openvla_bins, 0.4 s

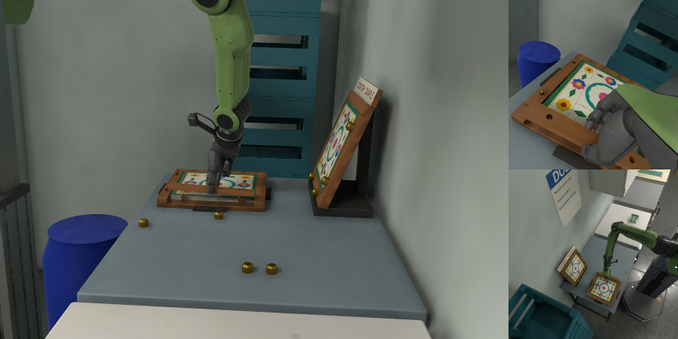R -103 39 1257, -22 96 18, 1 -19 98, 19, tips 14 29 124, 24 63 125, 6 63 124, -10 43 56. Base. Camera 1283, 3 -96 -27

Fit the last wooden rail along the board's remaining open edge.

128 134 129 132 133 123 12 128 128 128 128 128 128 128 128 128 128 128 128 128 128 128
